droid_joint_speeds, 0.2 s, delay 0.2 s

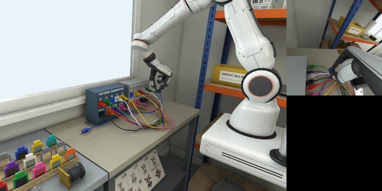R joints -4 23 103 -60 91 121, 559 -107 142, 14 -9 -99, -61 -79 -1, 0, tips 21 54 176, 22 82 178, 9 64 89, -15 61 79, -31 60 72. Torso joints 486. Base. Camera 6 783 427, 56 -77 -30, -79 -60 6

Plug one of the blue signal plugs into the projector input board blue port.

[-0.28, -0.21, 0.31, -0.03, -0.36, -0.08, 1.00, 0.000, 0.000, 0.000, 0.000, 0.000, 0.000, 0.000, 0.000, 0.000, 0.000, 0.000, 0.000, 0.000, 0.000, 0.000, 0.000, 0.000, 0.000, 0.00]
